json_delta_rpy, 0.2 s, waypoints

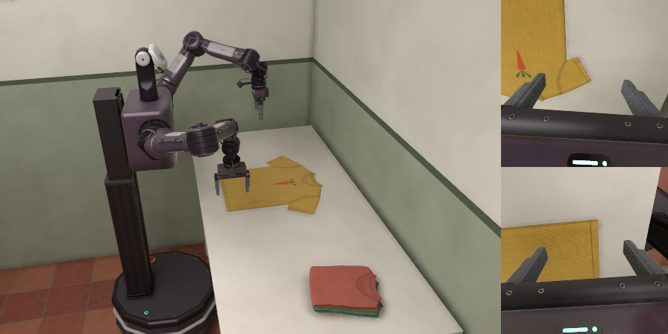R 355 -184 91, -1 3 -100, -100 -5 1, 110. L 523 201 265, 0 0 -100, 0 100 0, 110. Base. Camera 243 -1749 1087, 10 86 -49, 99 -13 -2

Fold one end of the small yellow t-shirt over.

{"right": {"position": {"x": 0.9, "y": -5.0, "z": 0.3}, "rotation": {"roll": -1.3, "pitch": -0.3, "yaw": 0.1}}, "left": {"position": {"x": 0.1, "y": -0.1, "z": -0.2}, "rotation": {"roll": 0.0, "pitch": -0.1, "yaw": 0.0}}}
